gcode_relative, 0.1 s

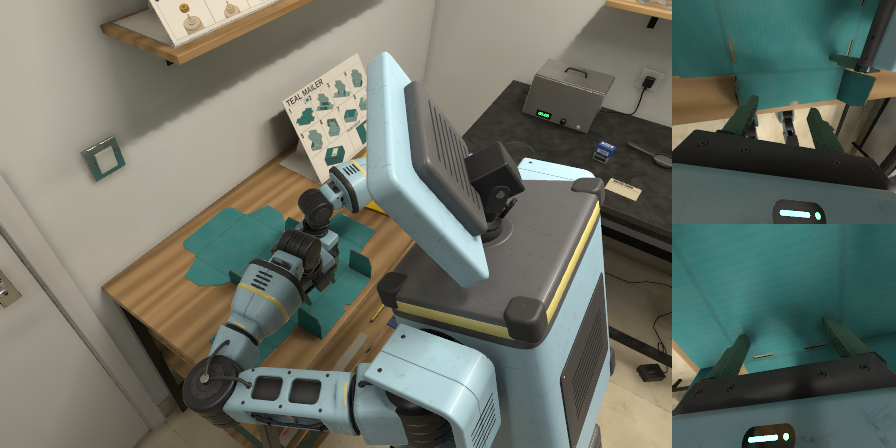R 518 -93 815, 0 -1 -100, 100 1 0, 102. L 410 37 904, -2 -27 -96, -21 -94 27, 69. Base. Camera 1 549 1802, 40 -57 -72, -81 -58 1

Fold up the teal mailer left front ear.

T2 G91 G1 X-0.5 Y4.4 Z1.1 A0.8 B-0.8 C-3.7 S71.4
